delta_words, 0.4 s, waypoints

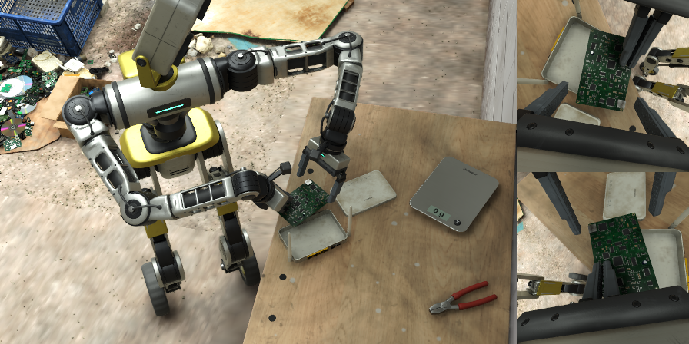R -9 1534 1162, 46 79 40, 65 1 -76, 5. L 69 1516 1186, -30 92 -26, -64 1 77, 110. Camera 1617, -4 77 63, 100 6 0

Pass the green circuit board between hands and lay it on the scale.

R right 0 tipaway 0 close 5 L left 4 near 2 tipnear 1 ccw 1 tipleft 1
